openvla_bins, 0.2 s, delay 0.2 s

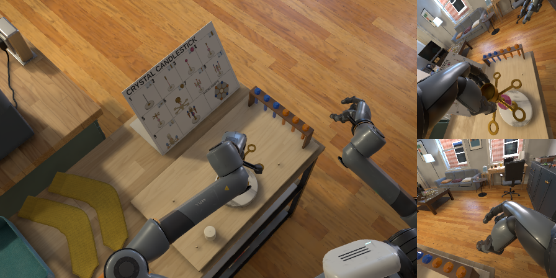R 429 -94 1407, -45 -10 89, 72 -63 30, 29, tips 17 15 124, 26 78 125, 6 43 74, -13 41 66. L 85 53 1288, 5 49 87, -21 86 -47, 48, tips 17 -14 124, 26 -79 125, 6 -79 125, -13 -40 64. Camera 2229, -4 -47 -88

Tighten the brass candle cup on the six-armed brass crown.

128 128 128 128 128 128 77 128 128 128 128 128 128 128 128 128 128 128 128 127 128 128 124 89 54 126 128 128 128 128 128 128 128 128 127 128 128 128
